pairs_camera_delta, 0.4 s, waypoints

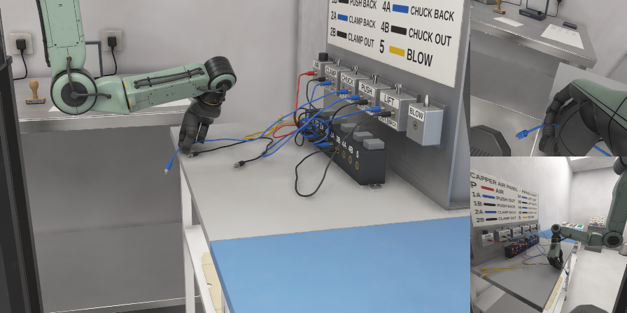R -138 -15 1544, -30 94 18, -10 -22 97, 0, tips 23 46 128, 27 61 131, 9 53 76, -13 51 68. Base. Camera 477, -1 -95 -32

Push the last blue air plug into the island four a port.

position x=+14 y=-43 z=-3 rotation rx=+0.7 ry=+3.7 rz=+1.0 thumb thumb_x=+0 thumb_y=+4 thumb_z=-1 index index_x=-2 index_y=-4 index_z=-2 middle middle_x=+0 middle_y=+0 middle_z=+0 ring ring_x=+0 ring_y=+0 ring_z=+0
